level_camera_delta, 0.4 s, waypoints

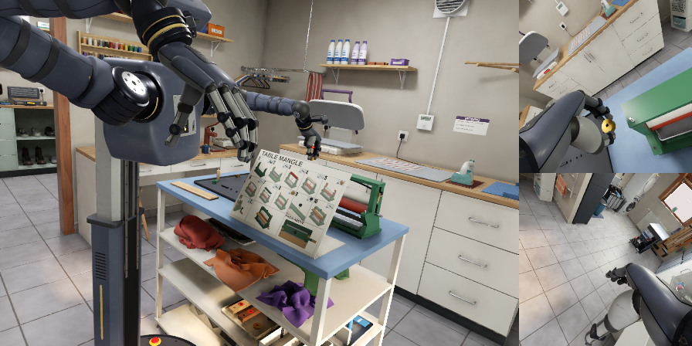R -64 83 463, 0 100 0, 96 0 -27, 96, tips 15 -12 123, 21 106 124, 4 106 125, -13 107 122, -28 104 102. L 251 254 1394, 0 100 -1, -66 -1 -75, 17, tips 15 -31 124, 24 -63 125, 6 -64 125, -10 -42 56, -22 -42 51. Base. Camera 499, 2 24 97, 100 -10 0

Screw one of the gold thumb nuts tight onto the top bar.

R500500500t500500500 L527494469502494497486t502481494i498510496m500508497r500500501l501501501 B500500500
